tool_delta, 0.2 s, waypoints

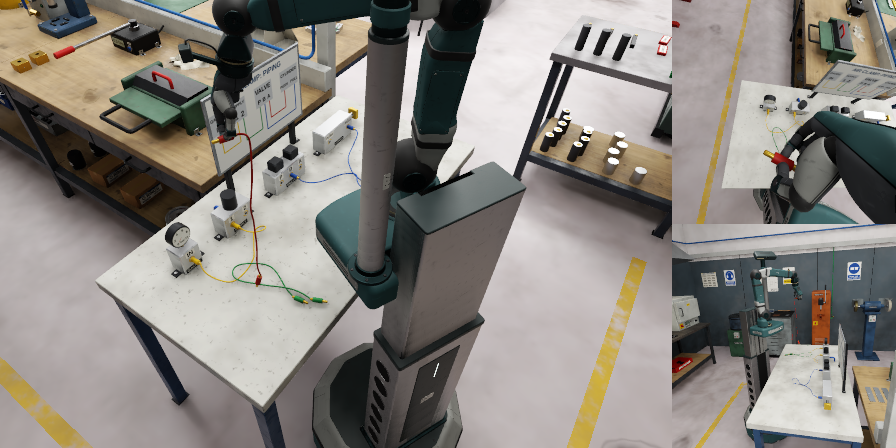R -207 537 725, 4 82 -58, -37 55 75, 1, tips 15 35 106, 18 56 109, 6 45 62. Base. Camera 1105, 0 72 69, 100 0 0

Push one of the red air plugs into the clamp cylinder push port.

R500500500500500500499t502519488i505480485m500500500 B500500500
